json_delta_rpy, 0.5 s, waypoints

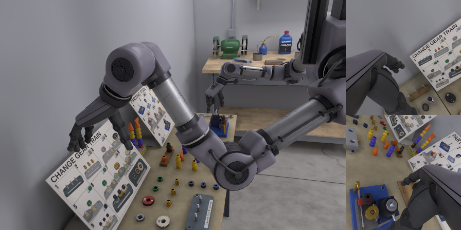R 454 -424 132, -2 0 -100, 72 69 -1, 62, tips 15 -6 124, 25 100 126, 5 44 74, -11 40 66, -27 38 60. L 593 425 437, 0 0 -100, -100 0 0, 96, tips 15 12 123, 26 -105 124, 5 -106 125, -16 -106 122, -40 -102 103. Base. Camera 272 868 759, 28 -85 -45, -96 -28 -8

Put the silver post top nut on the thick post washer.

{"right": {"position": {"x": -1.8, "y": -84.7, "z": -7.7}, "rotation": {"roll": 0.2, "pitch": -0.9, "yaw": -15.9}, "grip": 0.35, "thumb": {"thumb_x": -0.7, "thumb_y": 21.5, "thumb_z": -0.1}, "index": {"index_x": -1.9, "index_y": -18.3, "index_z": -0.2}, "middle": {"middle_x": 0.0, "middle_y": 0.0, "middle_z": -0.3}, "ring": {"ring_x": -0.1, "ring_y": 0.0, "ring_z": -0.2}, "little": {"little_x": -0.3, "little_y": -0.2, "little_z": -0.6}}, "left": {"position": {"x": 0.0, "y": -0.4, "z": -0.2}}, "base": {"forward": 0.1, "left": 0.1, "turn_left": 0.0}}
